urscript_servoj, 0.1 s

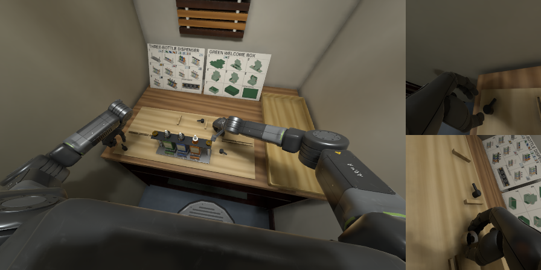R joints 64 16 -99 70 -144 38 -145, 552 -18 29, 15 -16 -98, 74 67 0, 29, tips 15 25 124, 24 69 125, 6 69 125, -10 40 65, -22 40 59. L joints 26 54 -34 89 32 -114 133, 368 502 90, 0 0 -100, 50 -87 0, 36, tips 16 -22 124, 24 -73 126, 7 -72 126, -10 -41 66, -22 -39 59. Torso joints 369. Base. Camera 65 13 690, 56 8 -82, 15 -99 0
servoj([1.1212, 0.2874, -1.7264, 1.2215, -2.5077, 0.6682, -2.5281]) # right
rq_move(179) # right
set_thumb([0.015, 0.025, 0.124]) # right
set_index([0.024, 0.069, 0.125]) # right
set_middle([0.006, 0.069, 0.125]) # right
set_ring([-0.010, 0.040, 0.065]) # right
set_little([-0.022, 0.040, 0.059]) # right
servoj([0.4520, 0.9361, -0.5890, 1.5473, 0.5515, -1.9851, 2.3215]) # left
rq_move(160) # left
set_thumb([0.016, -0.022, 0.124]) # left
set_index([0.024, -0.073, 0.126]) # left
set_middle([0.007, -0.072, 0.126]) # left
set_ring([-0.010, -0.041, 0.066]) # left
set_little([-0.022, -0.039, 0.059]) # left
set_torso([0.369])
set_base([0.000, 0.000, 0.0000])

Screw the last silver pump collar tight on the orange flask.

servoj([1.1294, 0.2915, -1.7252, 1.2355, -2.5028, 0.6787, -2.5271]) # right
rq_move(219) # right
set_thumb([0.016, 0.036, 0.121]) # right
set_index([0.023, 0.065, 0.124]) # right
set_middle([0.006, 0.063, 0.123]) # right
set_ring([-0.010, 0.040, 0.063]) # right
set_little([-0.021, 0.039, 0.057]) # right
set_thumb([0.015, -0.021, 0.124]) # left
set_index([0.024, -0.072, 0.126]) # left
set_little([-0.021, -0.039, 0.059]) # left
set_base([0.000, 0.000, -0.0003])
